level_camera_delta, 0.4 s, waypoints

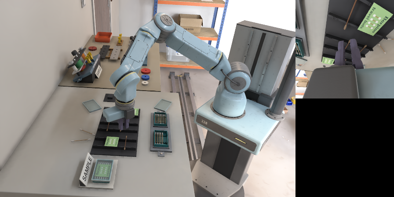R -56 580 706, 0 100 0, -85 0 -53, 12. Camera 639, 3 54 84, 100 -5 0

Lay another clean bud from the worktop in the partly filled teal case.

R420500512500465501500
